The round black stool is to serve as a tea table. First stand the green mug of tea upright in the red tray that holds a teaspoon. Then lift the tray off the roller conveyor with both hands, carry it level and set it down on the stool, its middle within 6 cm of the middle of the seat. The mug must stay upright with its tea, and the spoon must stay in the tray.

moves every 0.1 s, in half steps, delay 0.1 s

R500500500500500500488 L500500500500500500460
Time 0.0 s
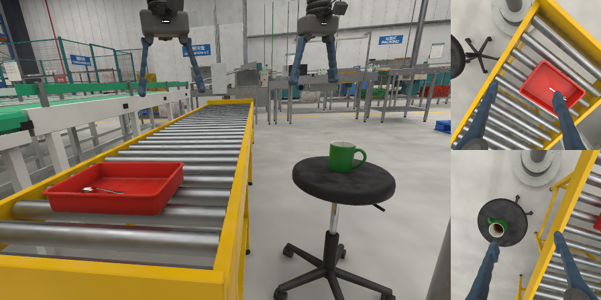C517 R564505417500600500405500468124e639417388 L468506386500600500405500468124e424453315

R506506502502498501500 L492504499502502501460
R518516504507494504500 L478512497504504501460
R537536508514488509500 L451526495508508501500
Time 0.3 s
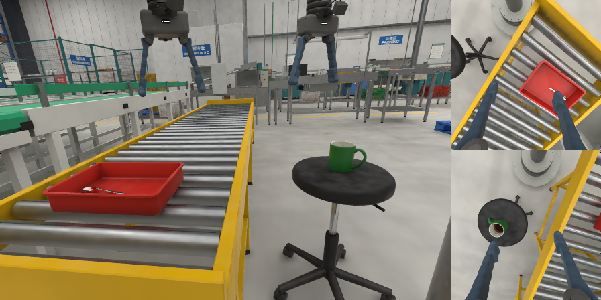C517 R564506417500600500405500468124e640417387 L468507386500600501405500469123e424454315

R559558512521484513500 L423542490515512500460
R577576516528478517500 L397554486518514502460
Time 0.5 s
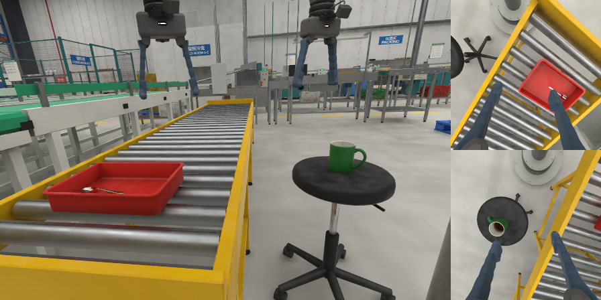C517 R567508418497600504406499465112e646420385 L464509385500600503404501471084e422455310

R589588518532476519500 L383562486520516502462
R595592518533474521500 L376564486522518503500
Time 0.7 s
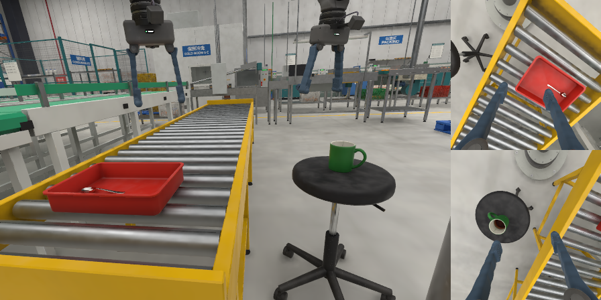C517 R574515419492599512409498459112e655426381 L455513384500600508403502475066e420457302

R597592518533474521500 L375566485522518503500e476514398
R597594518534474519500 L373566485524518503500
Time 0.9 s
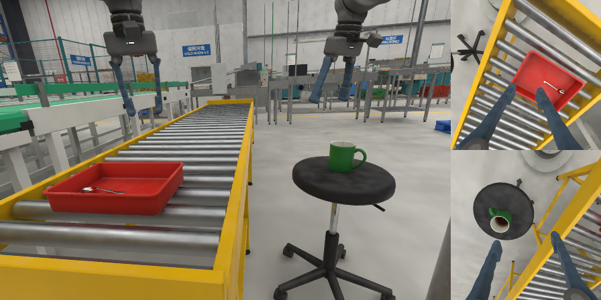C517 R581522421486597520412497452112e664431375 L446518383500599513402503480046e417458294

R597594518534474519500 L373566485522518503500
R595592518534474519500 L373566485523518505500
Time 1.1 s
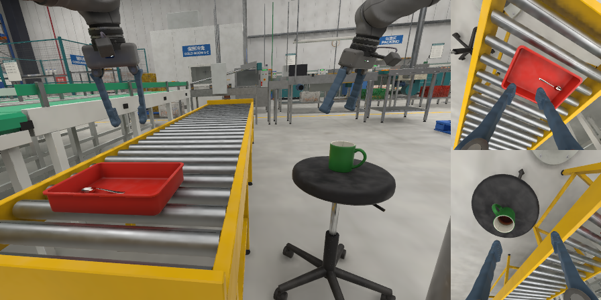C517 R589530422479594527416497446112e672435368 L435524382501598520401504485046e416459286

R593588517534474519500 L373564485522520505500
R580574513530478518500 L375564485524518503500
